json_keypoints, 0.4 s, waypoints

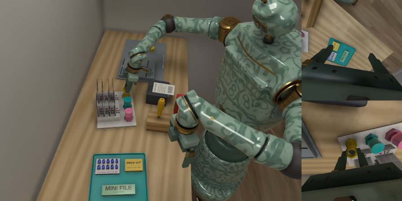R 570 -268 81, 22 -3 -98, 15 99 0, 31. L 521 245 277, 0 0 -100, 0 100 0, 110. Base. Camera 788 604 955, -26 -63 -73, -95 30 8
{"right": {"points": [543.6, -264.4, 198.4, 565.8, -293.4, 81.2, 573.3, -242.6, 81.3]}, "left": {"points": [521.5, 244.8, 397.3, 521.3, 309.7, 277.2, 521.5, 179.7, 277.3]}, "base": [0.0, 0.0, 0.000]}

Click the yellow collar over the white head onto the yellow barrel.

{"right": {"points": [543.2, -263.7, 193.3, 566.3, -287.8, 76.2, 572.3, -247.1, 76.3]}, "left": {"points": [521.3, 244.9, 397.3, 521.3, 309.9, 277.3, 521.4, 179.9, 277.3]}}
